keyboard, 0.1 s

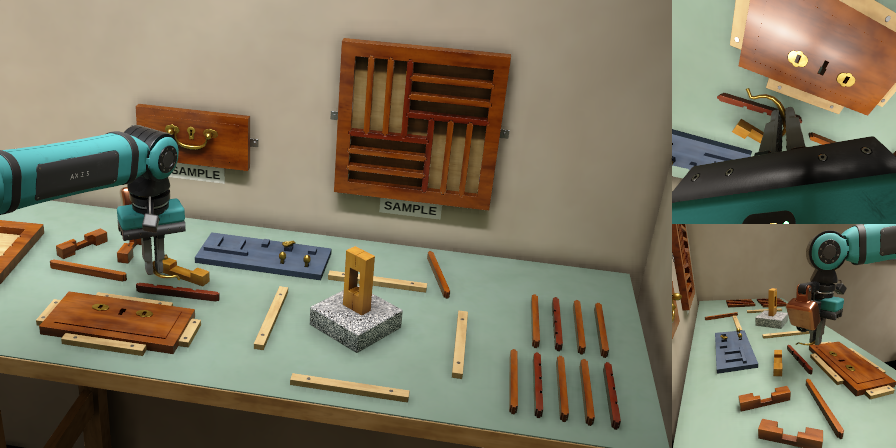R -292 838 1407, 0 100 0, -91 0 -40, 7. Camera 1777, 2 46 89, 100 -5 0

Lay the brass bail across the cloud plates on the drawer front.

> a6 s12 q6 x7
